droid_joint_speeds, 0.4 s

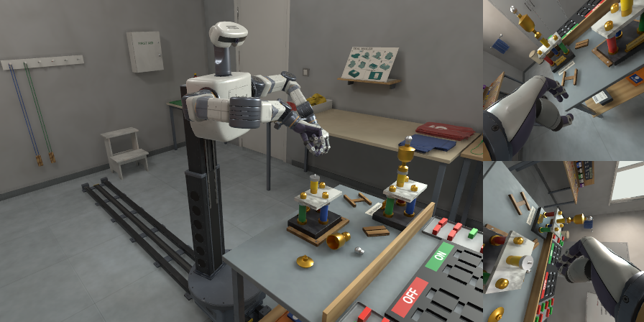R joints 98 26 -103 127 37 -81 46, 502 -31 325, 50 -38 -78, 63 78 2, 0, tips 15 43 123, 23 50 125, 6 49 125, -10 40 64, -21 39 58. L joints 63 88 -88 136 41 -45 51, 401 301 201, 0 0 -100, -97 26 0, 35, tips 15 -22 124, 24 -72 125, 6 -72 126, -10 -40 66, -21 -39 60. Torso joints 808. Base. Camera 870 -1145 775, -50 78 -38, 85 53 -3

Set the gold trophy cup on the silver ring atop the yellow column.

[0.00, -0.04, -0.01, 0.00, -0.01, -0.02, -0.03, 0.99, -0.002, -0.029, 0.012, 0.005, 0.011, 0.005, 0.001, 0.012, 0.007, 0.000, 0.003, -0.009, 0.000, 0.000, -0.004, 0.00, 0.01, 0.00, 0.00, 0.00, 0.01, 0.00, 0.63, 0.000, 0.000, 0.000, 0.000, 0.000, 0.000, 0.000, 0.000, 0.000, 0.000, 0.000, 0.000, 0.000, 0.000, 0.000, 0.001, 0.000, 0.000, 0.000]
